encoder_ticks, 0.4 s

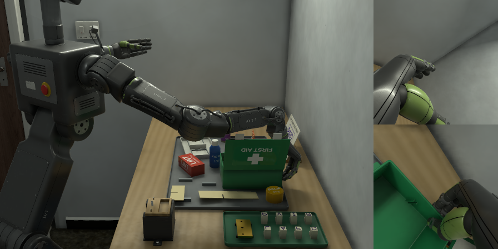R joints 28 61 -15 55 46 -72 19, 410 -664 47, -33 10 -94, 69 -65 -32, 0, tips 16 41 123, 21 55 125, 3 53 124, -12 49 122, -28 51 109. L joints 27 13 -28 137 6 -60 113, 465 4 429, 42 -90 8, -91 -42 0, 96, tips 15 12 123, 21 -106 124, 4 -106 125, -13 -107 122, -28 -104 102. Torso joints 447. Base. Camera -907 -1270 778, 74 57 -35, 61 -79 -2
2362,2737,1875,2671,2574,1228,2259,0,16,41,123,21,55,125,3,53,124,-12,49,122,-28,51,109,2359,2194,1729,3607,2112,1360,3339,96,15,12,123,21,-106,124,4,-106,125,-13,-107,122,-28,-104,102,447,0,0,2048

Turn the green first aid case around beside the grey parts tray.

2377,2756,1881,2696,2584,1182,2258,0,21,80,99,19,31,113,5,42,119,-12,49,122,-28,52,109,2358,2195,1730,3608,2113,1361,3339,96,15,12,123,21,-106,124,4,-106,125,-13,-107,122,-28,-104,102,447,0,0,2048
